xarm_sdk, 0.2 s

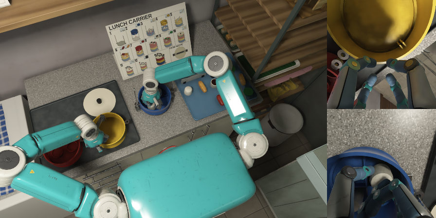R 451 -33 50, -6 6 -100, 68 73 0, 38, tips 0 -25 123, -17 0 78, 0 26 126, 11 0 102. L 339 262 83, 1 -1 -100, 3 -100 1, 28, tips 0 21 123, 21 0 122, 0 -21 123, -20 0 123. Base. Camera -93 126 1156, 40 -17 -90, -38 -93 0
right.set_servo_cartesian([450.7, -32.9, 50.2, -180.0, -4.7, 137.3])
right.set_gripper_position(254)
right.move_thumb(0.0, -25.2, 122.9)
right.move_index(-17.0, 0.0, 78.5)
right.move_middle(0.0, 25.9, 126.1)
right.move_ring(10.6, 0.0, 101.7)
left.set_servo_cartesian([339.1, 261.5, 82.7, 179.2, -0.3, 2.0])
left.set_gripper_position(189)
left.move_thumb(0.0, 20.7, 122.8)
left.move_index(20.9, 0.0, 122.5)
left.move_middle(0.0, -20.7, 122.9)
left.move_ring(-20.4, 0.0, 123.1)
base.move(0.0, 0.0, 0.0)

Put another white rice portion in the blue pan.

right.set_servo_cartesian([450.4, -33.2, 42.3, -180.1, -4.6, 137.3])
right.set_gripper_position(157)
right.move_thumb(0.0, -22.2, 122.0)
right.move_index(-17.2, 0.0, 79.1)
right.move_middle(0.0, 22.1, 125.0)
right.move_ring(13.8, 0.0, 98.1)
left.set_servo_cartesian([339.1, 261.6, 83.0, 179.2, -0.4, 2.0])
left.set_gripper_position(190)
left.move_index(21.4, 0.0, 122.6)
left.move_middle(0.0, -21.6, 123.0)
left.move_ring(-21.3, 0.0, 123.1)
